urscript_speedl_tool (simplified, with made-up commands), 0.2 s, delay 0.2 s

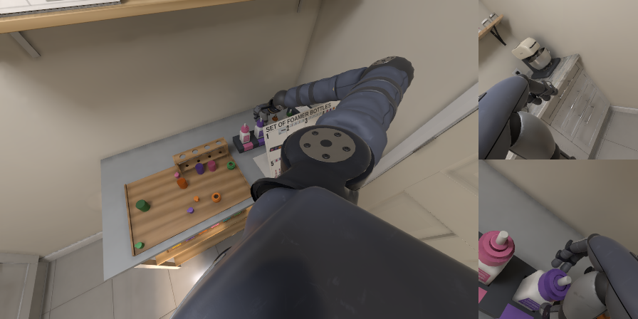R 113 577 639, 0 100 -1, -43 1 90, 50, tips 15 14 124, 24 79 125, 6 80 126, -10 40 66, -21 39 60. L -553 320 -188, -33 94 10, 90 34 -26, 96, tips 15 12 123, 21 -106 124, 4 -106 125, -13 -107 122, -28 -104 102. Base. Head -54 55. Camera 706, 0 82 57, 100 0 0

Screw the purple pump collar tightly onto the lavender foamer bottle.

right: speedl(in_tool([0.000, 0.000, 0.000, 0.00, 0.00, 0.00]), a=5)
right: rq_move(179)
right: set_thumb([0.000, 0.016, 0.000])
right: set_index([0.000, -0.041, 0.001])
right: set_middle([0.000, -0.040, 0.004])
right: set_ring([-0.005, 0.000, 0.000])
right: set_little([-0.001, 0.005, 0.000])
left: speedl(in_tool([0.000, 0.000, 0.000, 0.00, 0.00, 0.00]), a=5)
left: rq_move(0)
left: set_thumb([0.000, 0.000, 0.000])
left: set_index([0.000, 0.000, 0.000])
left: set_middle([0.000, 0.000, 0.000])
left: set_ring([0.000, 0.000, 0.000])
left: set_little([0.000, 0.000, 0.000])
set_base([0.000, 0.000, 0.00])
set_head([0.00, 0.00])
